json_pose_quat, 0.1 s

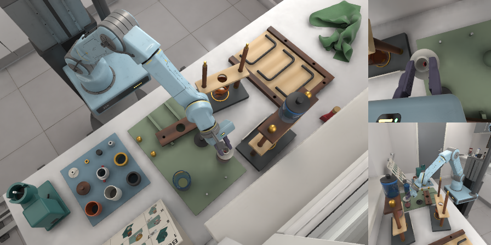R 715 191 128, 71 0 -70, -1 -100 0, 26. Base. Camera 853 -21 1055, -31 18 -93, 61 79 -5
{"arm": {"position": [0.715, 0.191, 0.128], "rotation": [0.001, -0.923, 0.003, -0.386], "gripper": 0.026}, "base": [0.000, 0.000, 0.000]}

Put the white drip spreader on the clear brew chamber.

{"arm": {"position": [0.715, 0.191, 0.122], "gripper": 0.000}}
